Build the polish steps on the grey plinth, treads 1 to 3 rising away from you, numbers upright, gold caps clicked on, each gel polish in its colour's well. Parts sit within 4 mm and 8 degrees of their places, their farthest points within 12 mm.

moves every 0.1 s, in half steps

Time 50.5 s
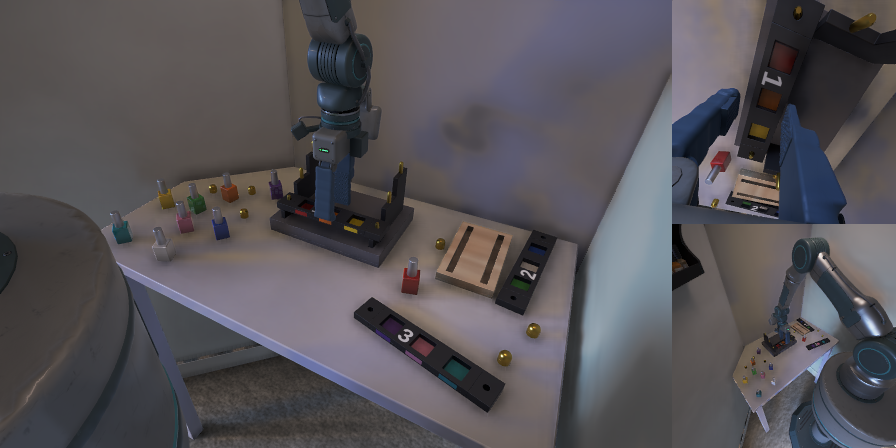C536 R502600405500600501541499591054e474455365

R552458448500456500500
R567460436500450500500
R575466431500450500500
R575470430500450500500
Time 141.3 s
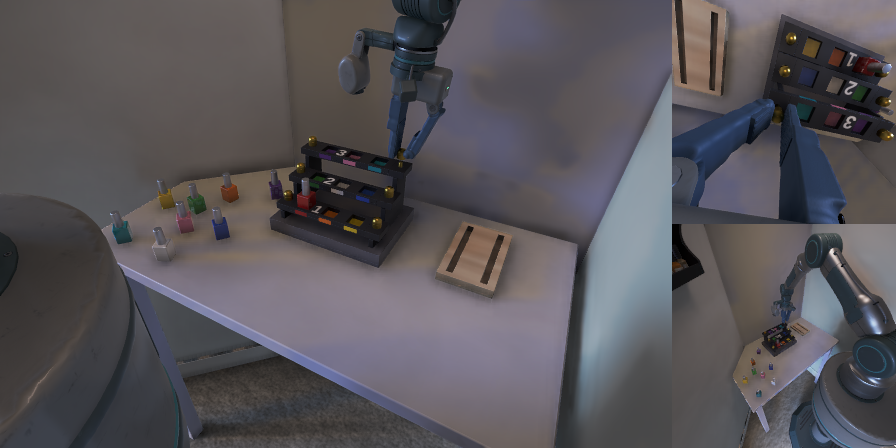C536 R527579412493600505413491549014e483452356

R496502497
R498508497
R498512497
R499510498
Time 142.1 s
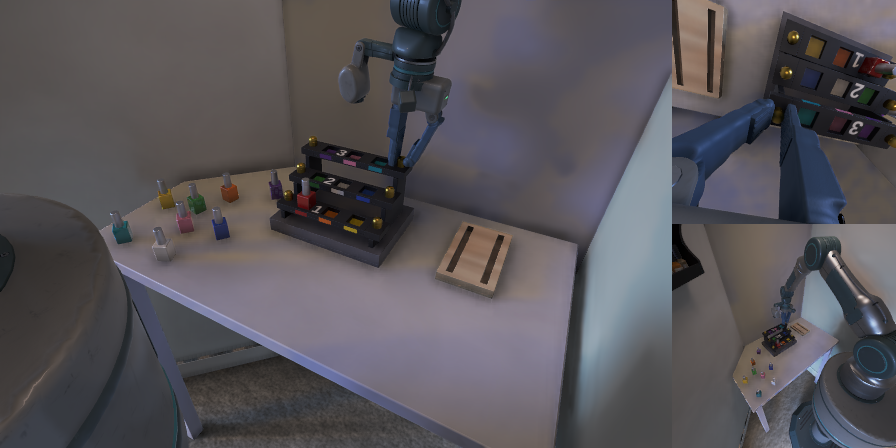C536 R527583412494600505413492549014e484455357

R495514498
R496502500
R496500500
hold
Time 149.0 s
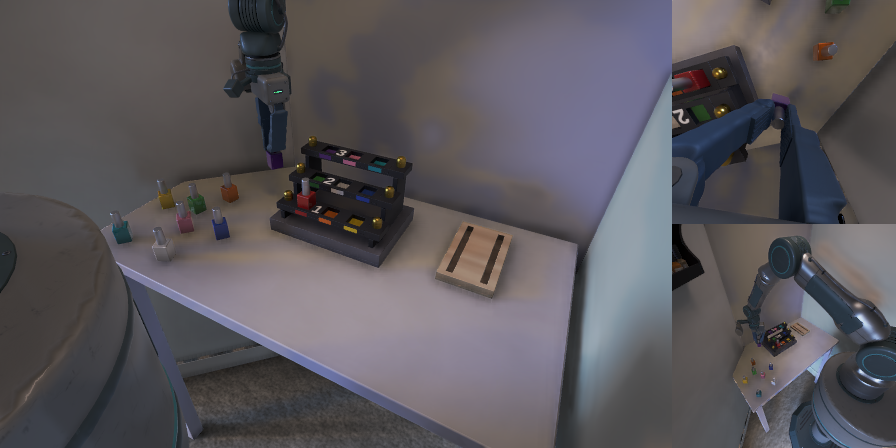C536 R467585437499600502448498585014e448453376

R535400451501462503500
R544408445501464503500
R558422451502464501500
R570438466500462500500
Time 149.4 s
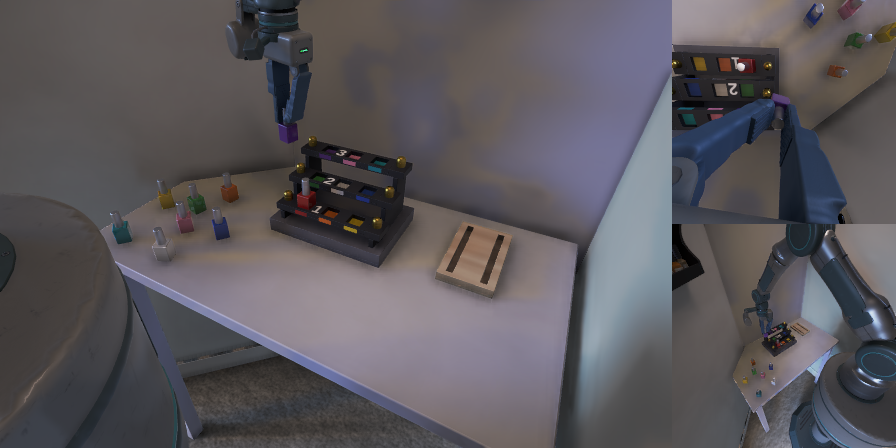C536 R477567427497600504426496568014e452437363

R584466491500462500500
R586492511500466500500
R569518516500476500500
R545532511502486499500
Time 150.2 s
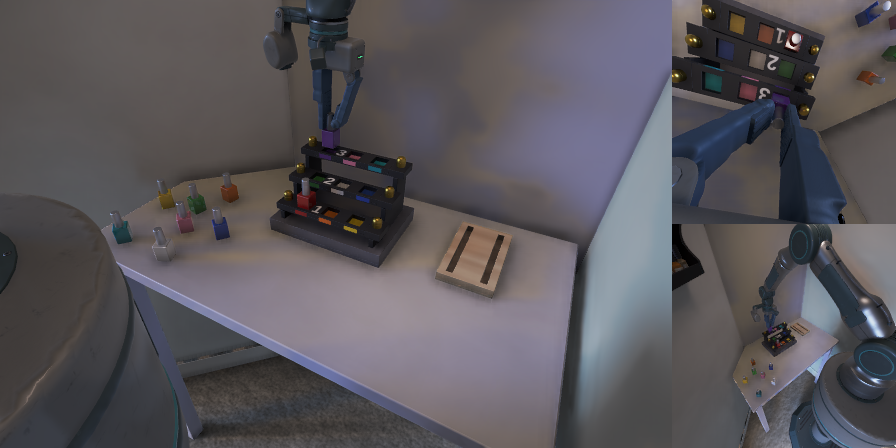C536 R495573430497600503413496549014e463445365

hold
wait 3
R497498499
hold
R497498499
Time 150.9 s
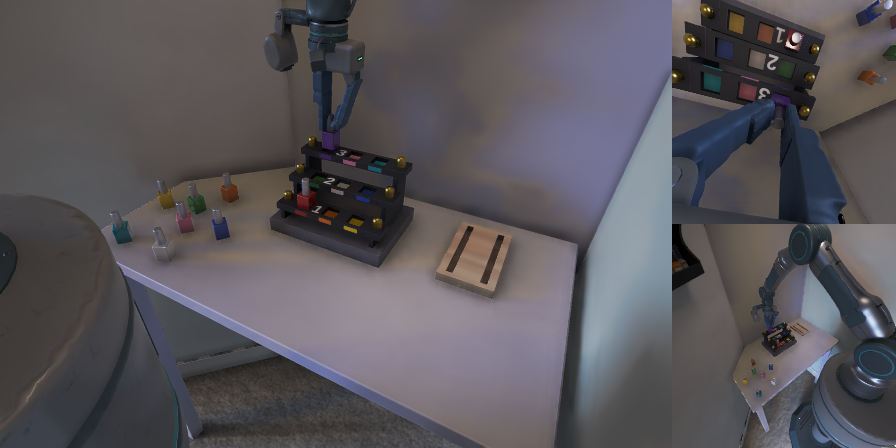C536 R495573430497600503413496549014e463446365

hold
hold
R497498499501500502500
R497504499
R499508498
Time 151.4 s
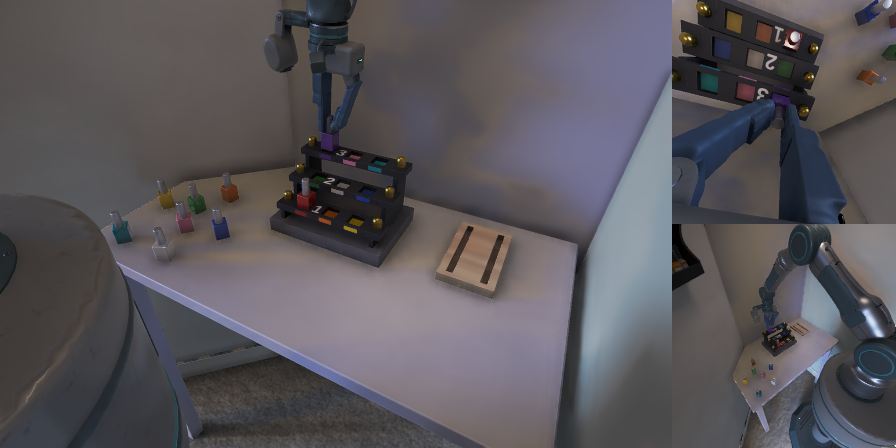C536 R495574430496600503413495549014e463446365

R499508498
R499508498
R499508498
R499508498
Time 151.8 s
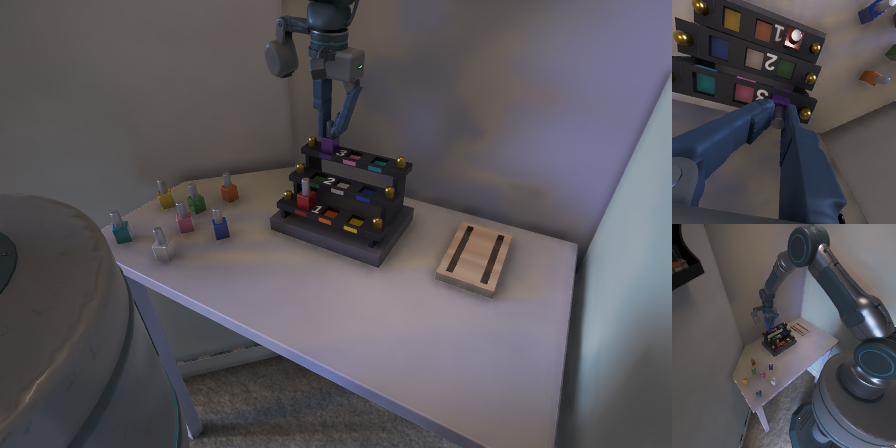C536 R495576430496600504413495549014e464448366

R499504498
hold
hold
R499500498501500502513
hold
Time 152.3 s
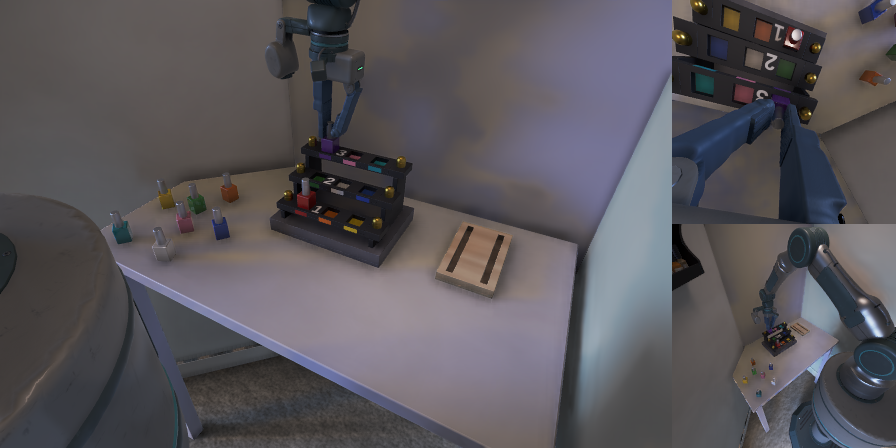C536 R495577430496600504413494549014e464448366

hold
hold
hold
hold
R497492499
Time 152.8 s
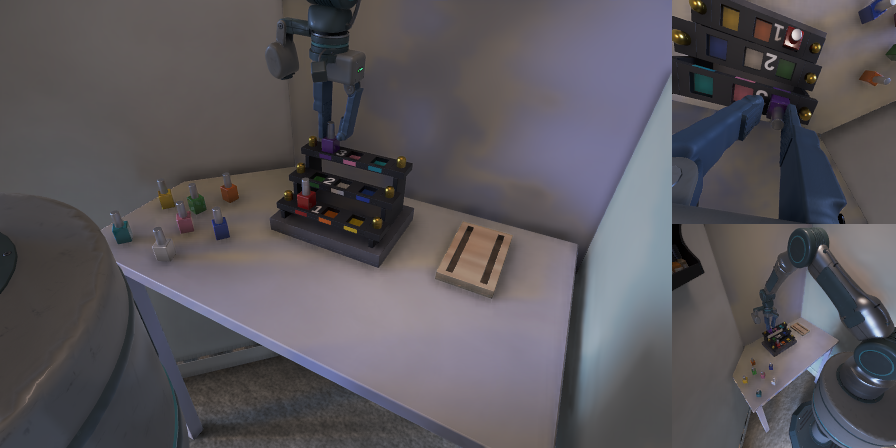C536 R495577430495600504413494549027e464448366

R496478500
R491462500499502498500
R488446500
R474446499499504498500
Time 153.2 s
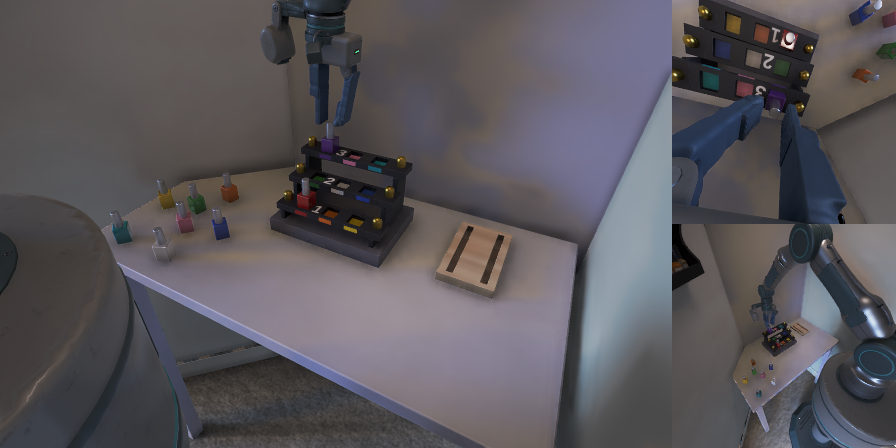C536 R493569430496600504414495550027e462444364

R444468495499508498500
R415498494497510499500
R401518495497510499500
R397530495499510498500
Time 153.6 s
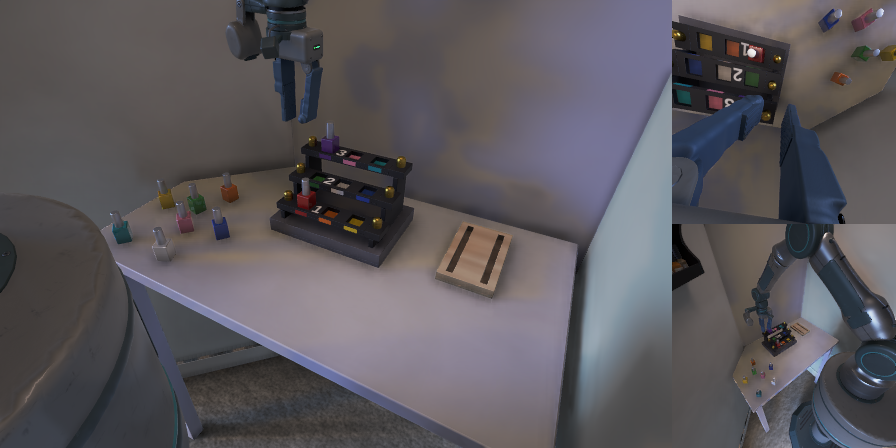C536 R476570430497600502417497556027e453439364

R397534494500510500500
R399536495500510500500
R402538494499510498500
R400538493499510498500
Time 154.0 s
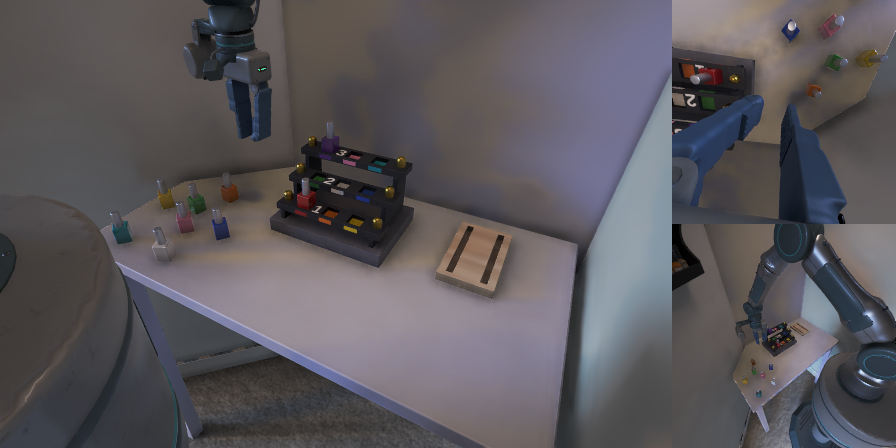C536 R454578429499600502422498563027e443440368

R399538495500510500500
R401540493500510500500
R403542493500510500500
R410546494498508501500
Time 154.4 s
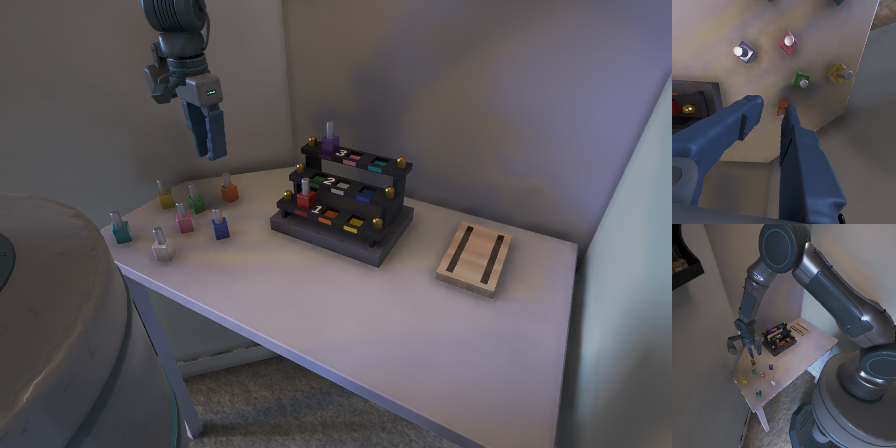C536 R433587428500600501427499568027e431443373

R424552494499506501500
R444548495500506500500
R469536497
R489520497
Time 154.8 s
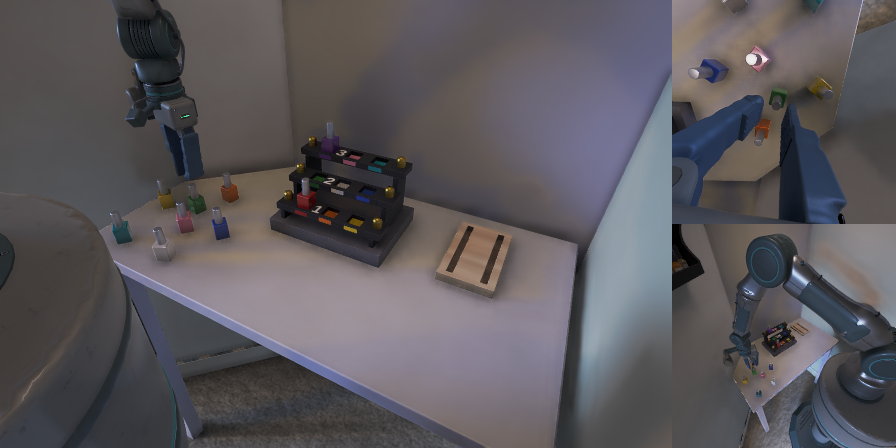C536 R422597428500600500429500571027e423450378

R500510497
R500504497
hold
hold
hold
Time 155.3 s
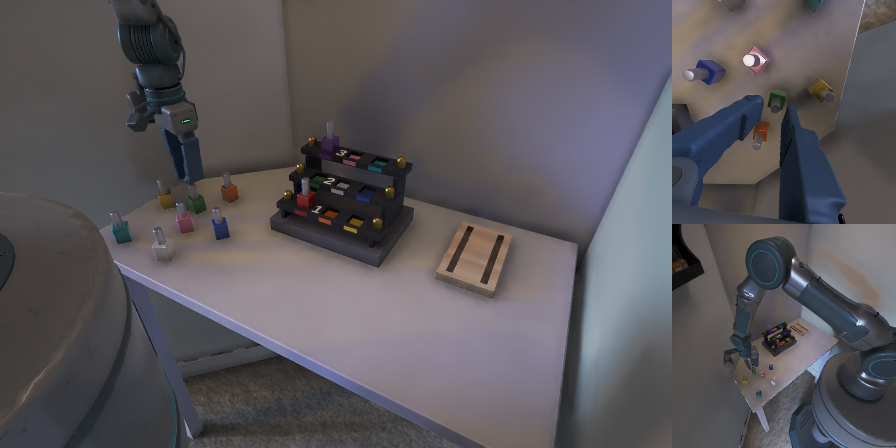C536 R422598428500600501429499570027e423452379

hold
hold
R503496497
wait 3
R503510497
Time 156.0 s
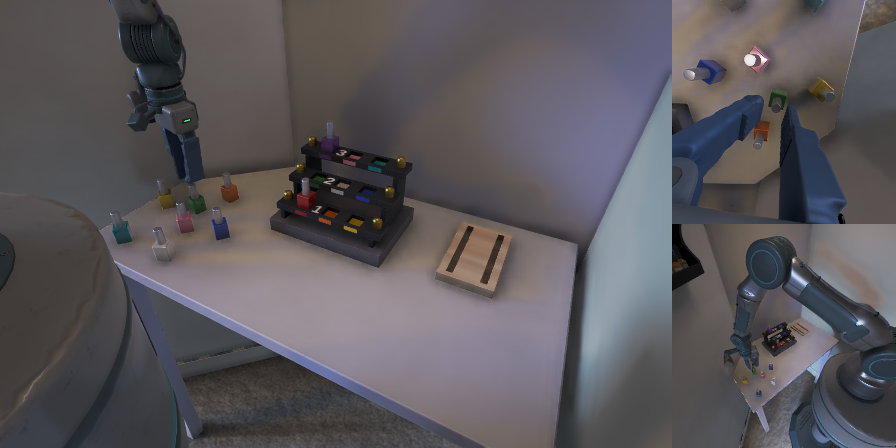C536 R423598428500600501429499570027e423452379

R504524496
R504534496
R503538497
R501532499
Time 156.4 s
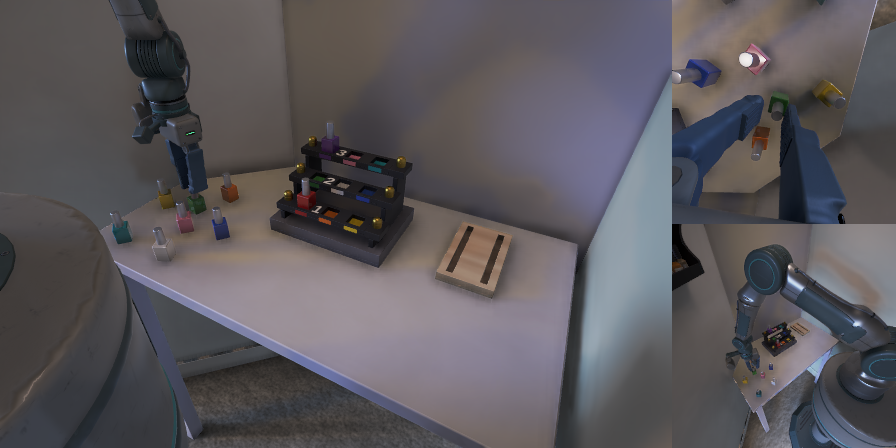C536 R423605428500600501429499570027e423457382

R501524496
R501510496
hold
hold
R501496499500498500482
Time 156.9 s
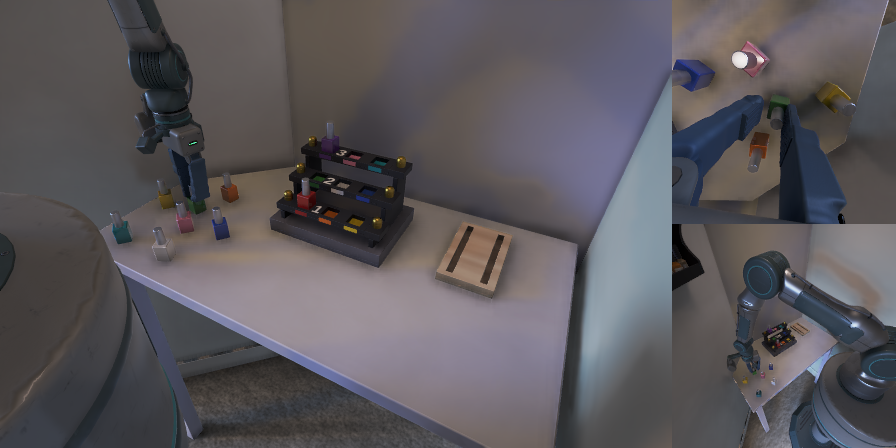C536 R423609427500600501429499570027e423460383

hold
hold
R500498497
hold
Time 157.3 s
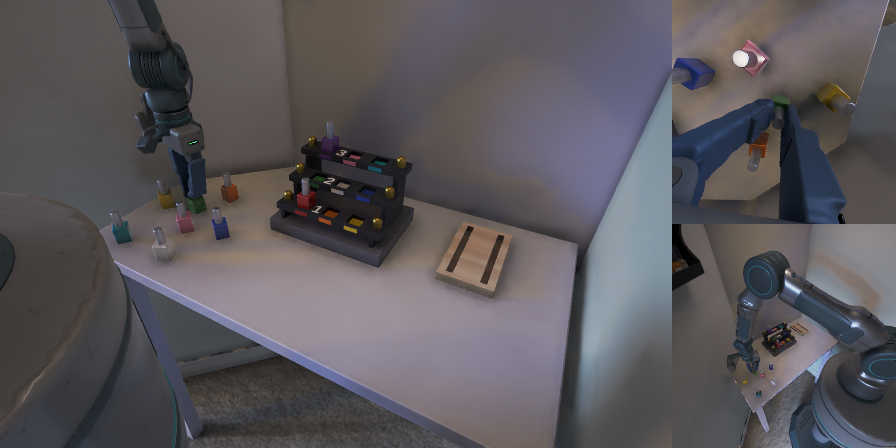C536 R423608427500600501428499570014e423460383

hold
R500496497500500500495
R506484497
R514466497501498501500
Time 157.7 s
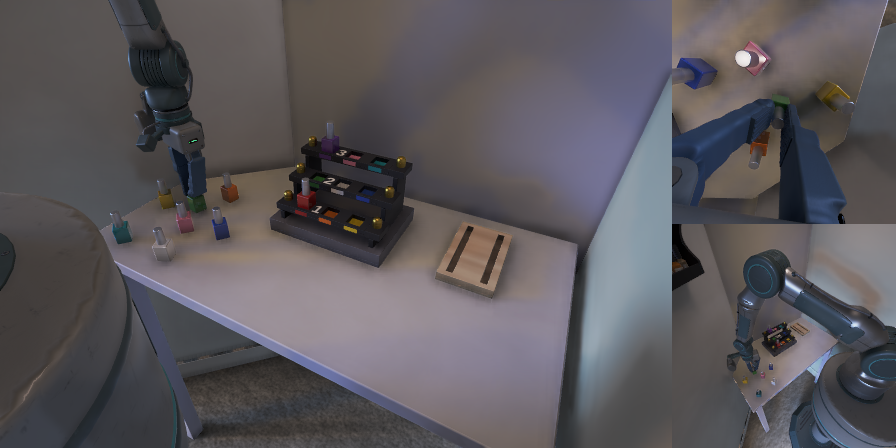C536 R424608427500600500428500570014e424459383

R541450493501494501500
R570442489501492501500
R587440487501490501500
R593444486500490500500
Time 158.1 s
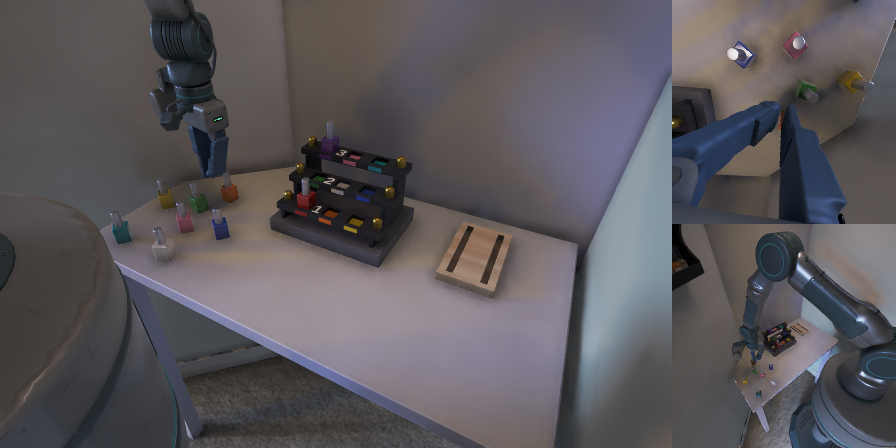C536 R439595425498600502424497565008e432450377

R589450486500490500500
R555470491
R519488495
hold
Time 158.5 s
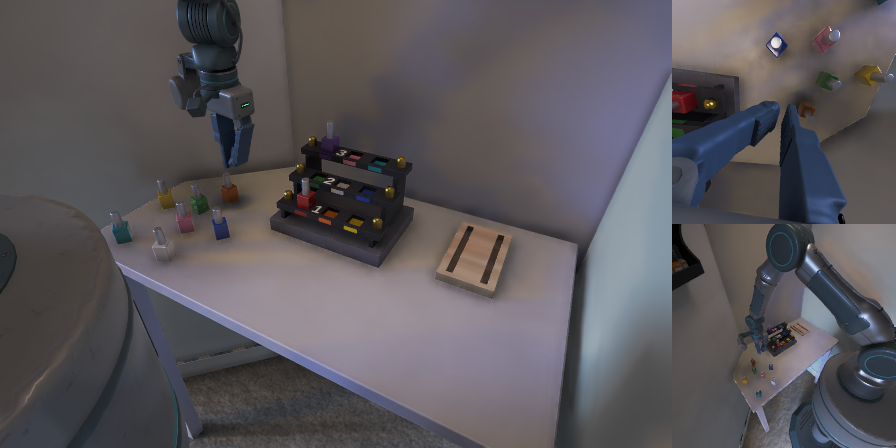C536 R448590424498600502422497562008e440445373

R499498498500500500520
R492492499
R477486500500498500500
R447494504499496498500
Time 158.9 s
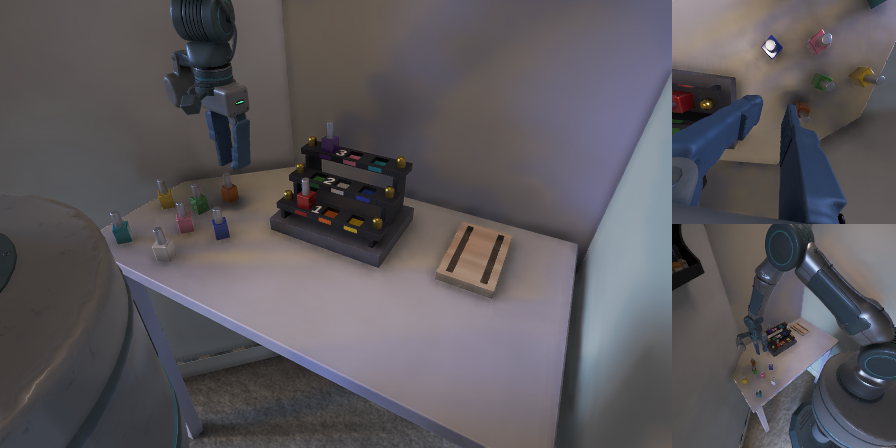C536 R446589424498600502421497562028e438444373

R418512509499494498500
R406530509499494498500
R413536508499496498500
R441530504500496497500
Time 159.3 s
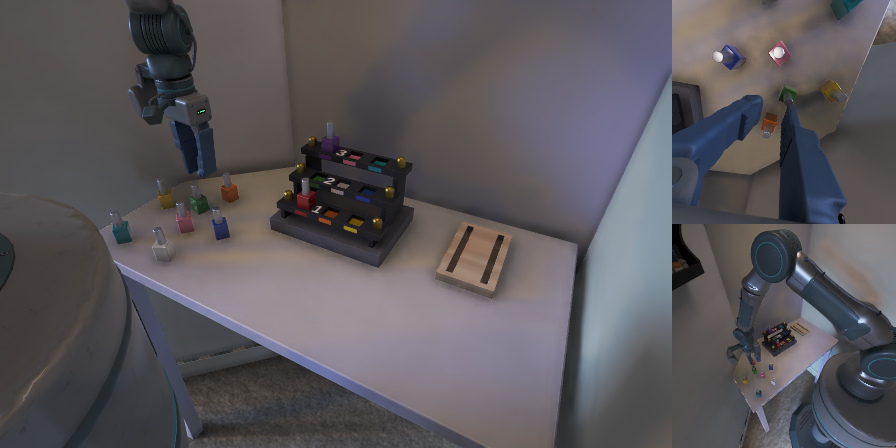C536 R427595427500600500419500559028e427449377

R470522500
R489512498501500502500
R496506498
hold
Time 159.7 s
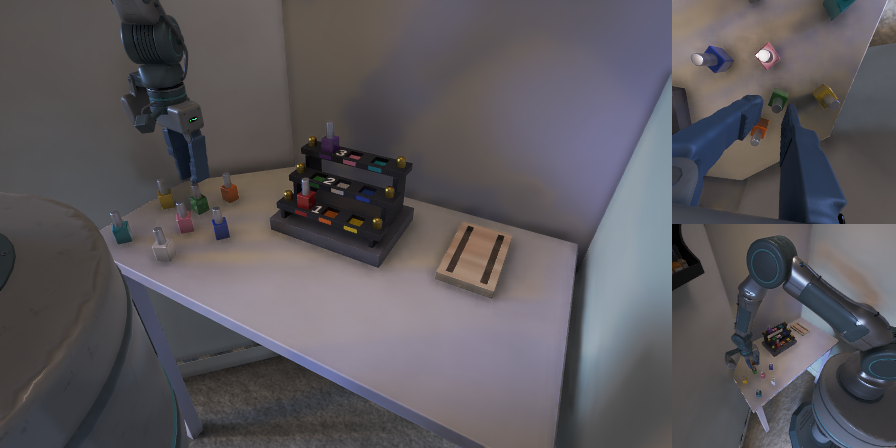C536 R424598427500600501419500558028e424451379

hold
hold
R502504499500506500500
R503514498500510500500
R503528498500510500500
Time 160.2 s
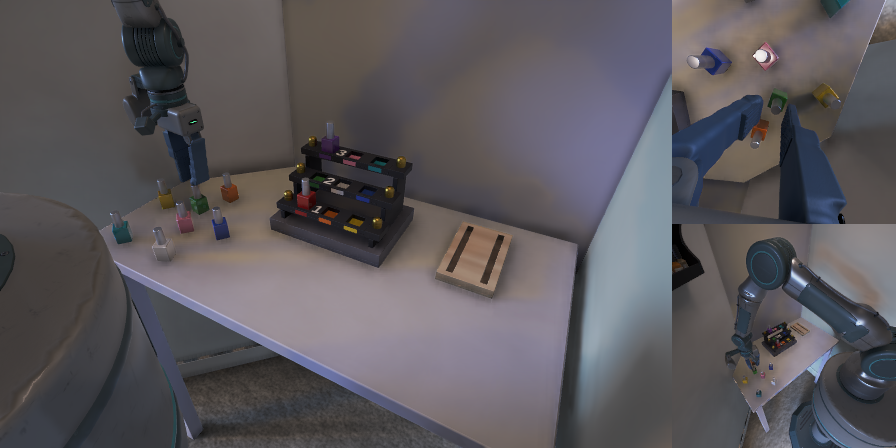C536 R424600427500600500421500561028e424453380

R503536498500508500500
R503538498
R503530497501502502500
R502516496
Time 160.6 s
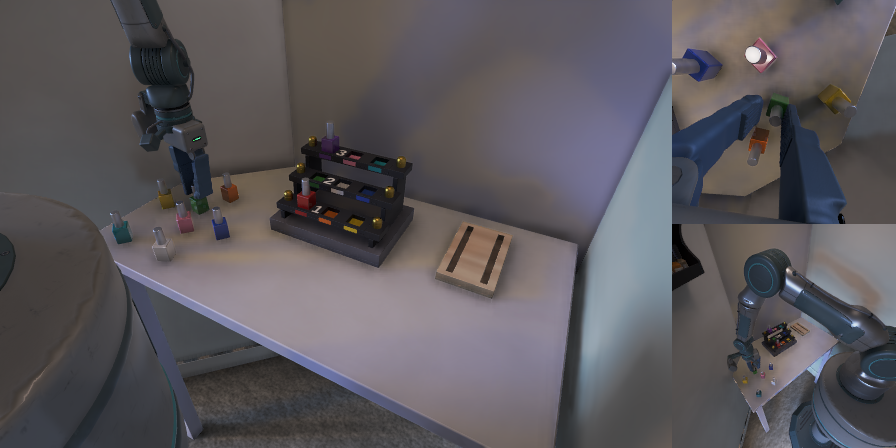C536 R424608427500600500423500564028e424459383

hold
R500498497502500499500
hold
hold
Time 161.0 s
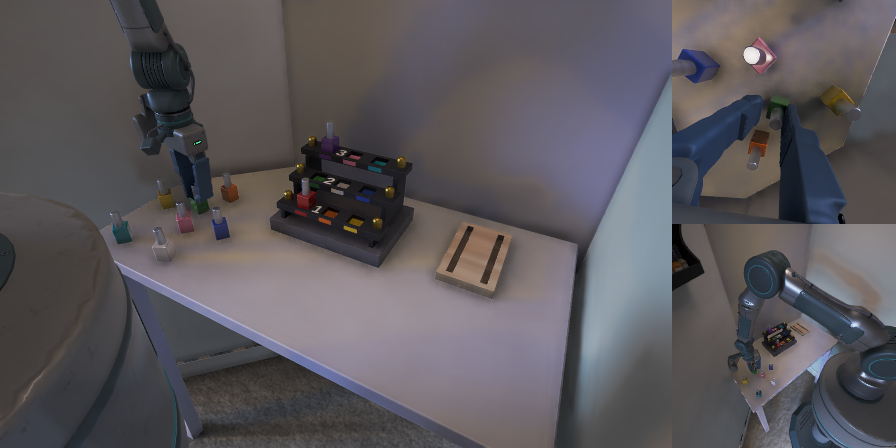C536 R424609427500600501423499564028e424459383

R502496499500500500481
hold
hold
hold
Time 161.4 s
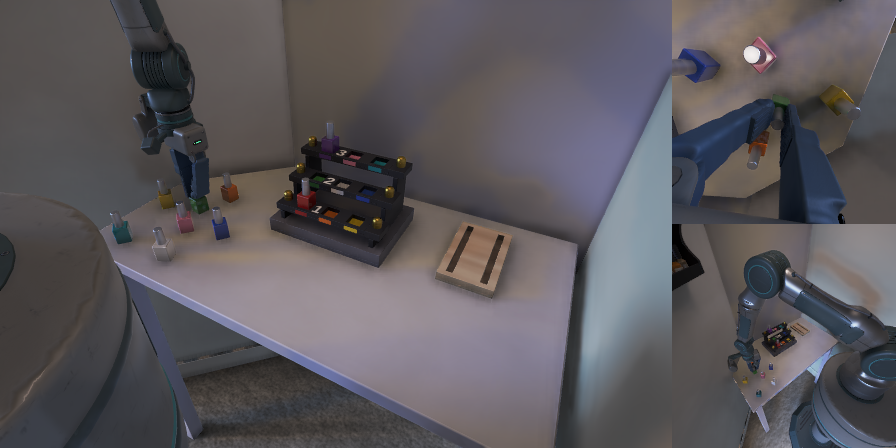C536 R425608427500600501423500564014e424459383

hold
hold
R500494497
R503480497
R510464497500498500500
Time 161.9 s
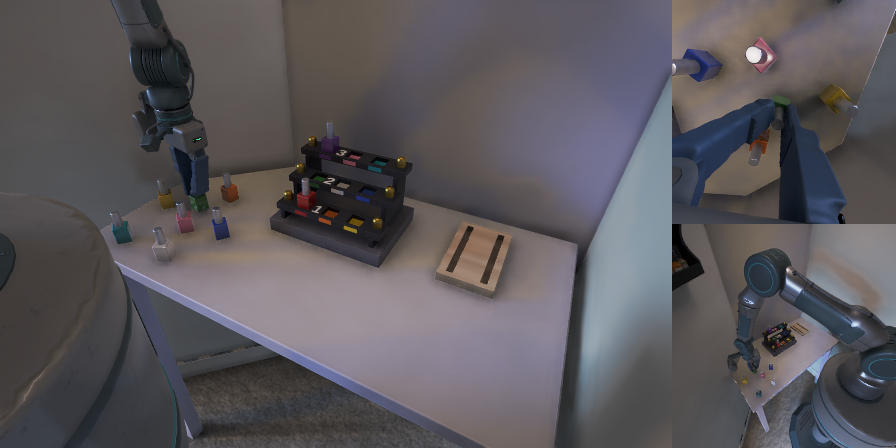C536 R425606427500600501423500564014e424458383

R533444493501494502500
R559430490501492502500
R580432487500492503500
R591440487500492503500
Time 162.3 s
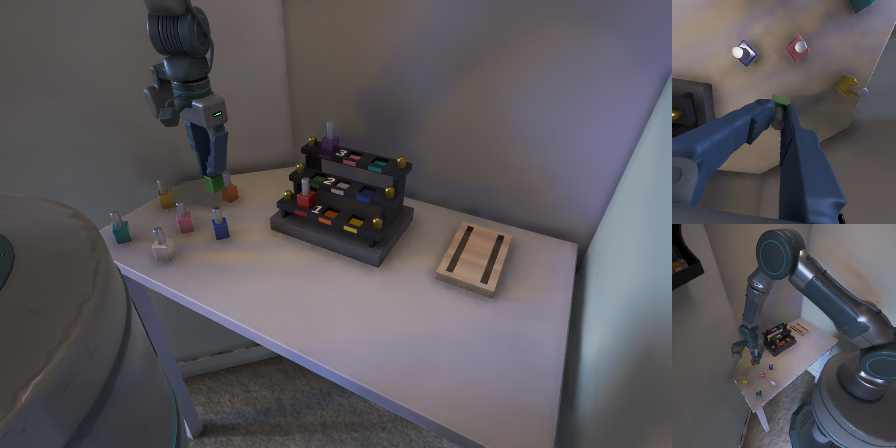C536 R438593425498600502420498560014e432448377

R595448486500492500500
R597450486500492500500
R596452486500492500500
R597452487500492500500
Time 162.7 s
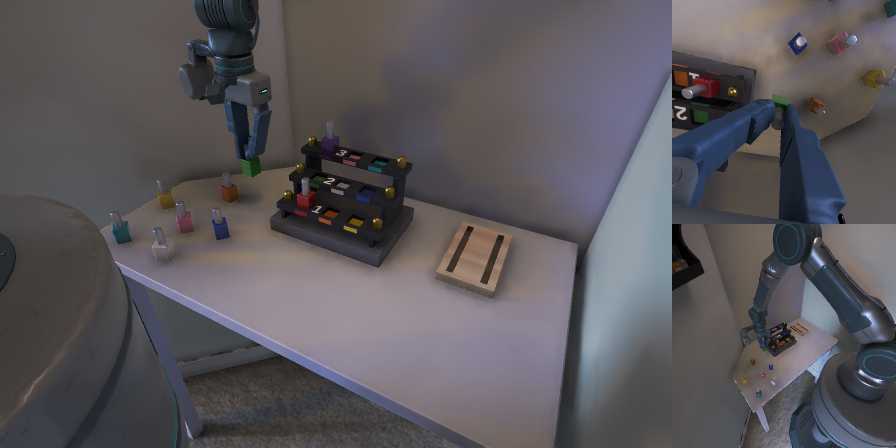C536 R459583423497600502416497555014e444442370

R597452486500494500500
R597454488501494502500
R598464486503492501500
R595478487502490499500
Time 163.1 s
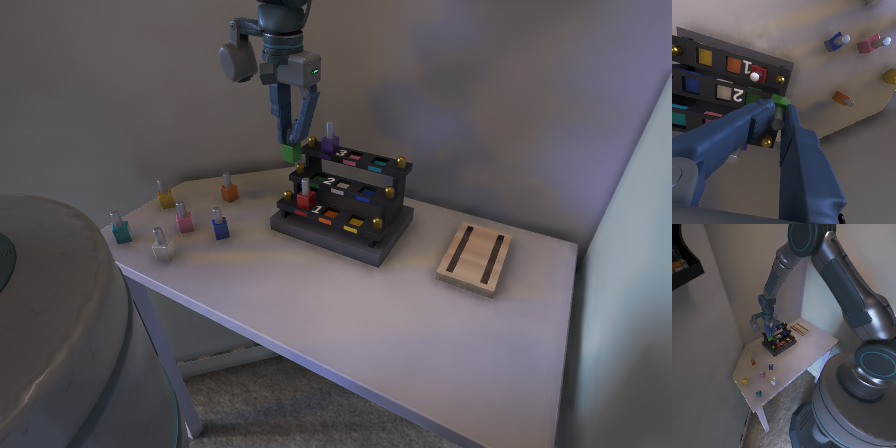C536 R477576420496600503414495551014e455438363

R577508489
R551534492500498500500
R525538495
R508524498
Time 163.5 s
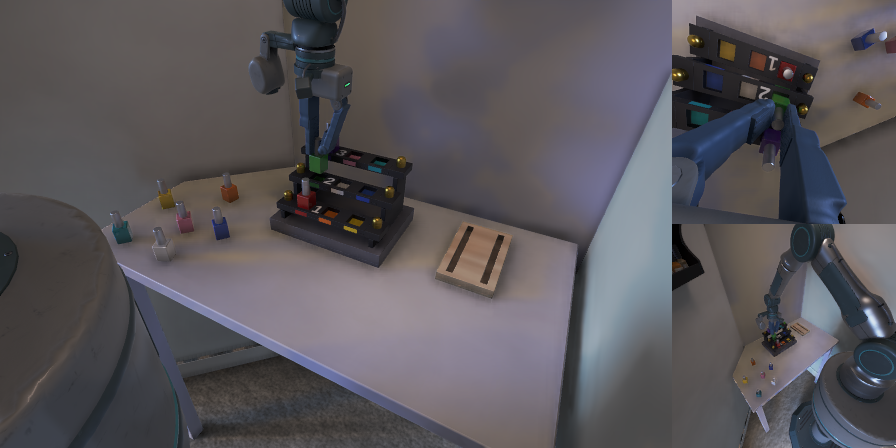C536 R490581419496600503412495548014e463443363

R498512496
R496506497
hold
hold
hold
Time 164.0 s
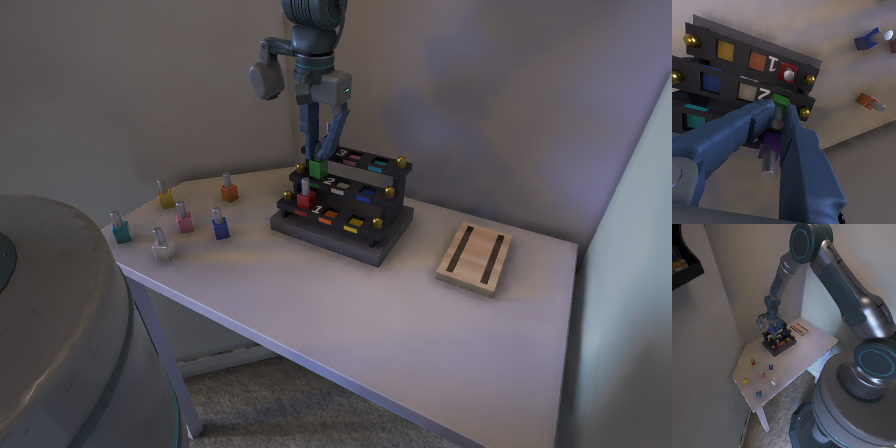C536 R489583419496600503412495548014e463445364

hold
hold
hold
R496498500
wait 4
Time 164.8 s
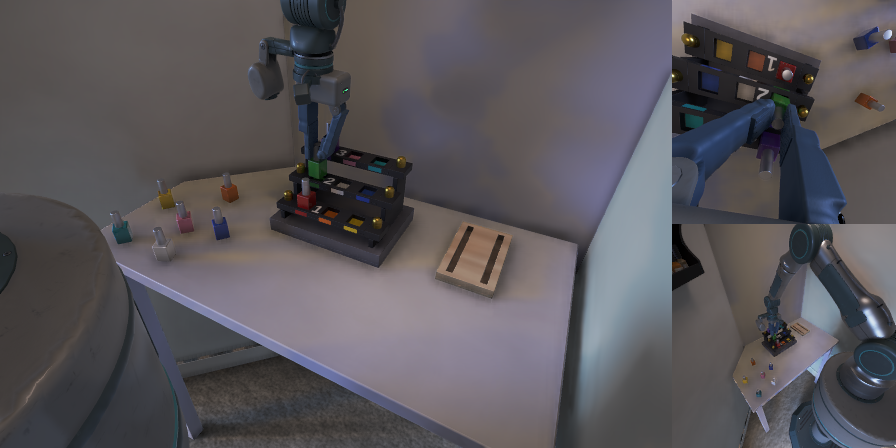C536 R489583419496600503412495548014e463445364

R499500498499498498500
R499506498499496498500
R499508498
R499510498
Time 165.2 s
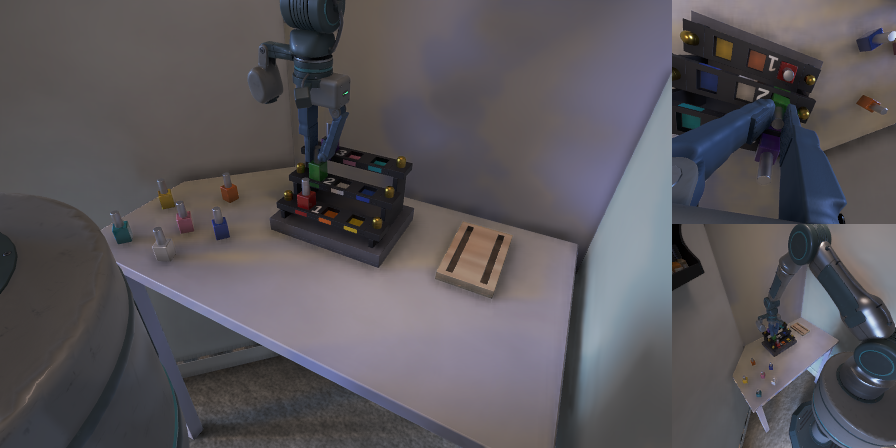C536 R489584419497600502412496547014e463446365

R499508498
R496512497
R496516497
R499498498
